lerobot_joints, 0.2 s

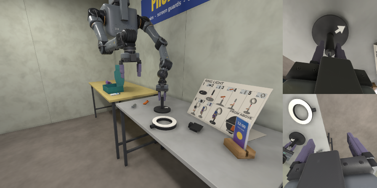R joints 33 -3 -4 66 1 -99 4, 610 -198 337, 0 0 -100, 0 -100 0, 94. L joints 46 10 -84 38 -52 -23 -121, 475 139 100, 0 0 -100, 76 65 0, 33. Torso joints 786. Base. Camera 1285 -511 417, -84 47 -25, 49 87 -3
{"right_j1.pos": 32.9, "right_j2.pos": -2.6, "right_j3.pos": -4.3, "right_j4.pos": 65.9, "right_j5.pos": 0.9, "right_j6.pos": -98.9, "right_j7.pos": 4.1, "right_grip.pos": 100, "left_j1.pos": 45.7, "left_j2.pos": 9.7, "left_j3.pos": -84.1, "left_j4.pos": 37.9, "left_j5.pos": -51.9, "left_j6.pos": -22.7, "left_j7.pos": -121.3, "left_grip.pos": 35, "t1.pos": 785.6, "forward.pos": 0.0, "left.pos": 0.0, "turn_left.pos": 0.0}

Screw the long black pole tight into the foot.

{"right_j1.pos": 32.9, "right_j2.pos": -2.6, "right_j3.pos": -4.3, "right_j4.pos": 65.9, "right_j5.pos": 0.9, "right_j6.pos": -98.8, "right_j7.pos": 4.1, "right_grip.pos": 100, "left_j1.pos": 42.2, "left_j2.pos": 10.1, "left_j3.pos": -73.6, "left_j4.pos": 38.0, "left_j5.pos": -51.9, "left_j6.pos": -29.9, "left_j7.pos": -101.5, "left_grip.pos": 35, "t1.pos": 785.7, "forward.pos": 0.0, "left.pos": 0.0, "turn_left.pos": 0.0}
